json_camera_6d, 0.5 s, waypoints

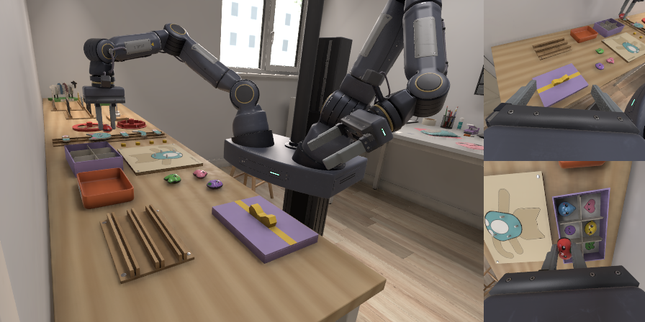R -430 -113 906, -6 95 32, -82 13 -56, 25. L 163 -18 581, -86 49 15, -2 -32 95, 110. Base. Camera 1115, 7 -94 -32
{"right": {"position": [-0.430, -0.113, 0.906], "rotation": [0.567, 0.296, -0.769, -0.821, 0.130, -0.556], "gripper": 0.025}, "left": {"position": [0.163, -0.018, 0.581], "rotation": [-0.516, -0.807, -0.287, -0.022, -0.322, 0.946], "gripper": 0.110}, "base": [0.000, 0.000, 0.000]}

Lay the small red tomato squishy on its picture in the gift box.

{"right": {"position": [-0.482, -0.093, 0.950], "rotation": [0.601, 0.293, -0.744, -0.796, 0.141, -0.588], "gripper": 0.025}, "left": {"position": [0.162, -0.018, 0.581], "rotation": [-0.516, -0.807, -0.287, -0.022, -0.323, 0.946], "gripper": 0.110}, "base": [0.000, 0.000, 0.000]}
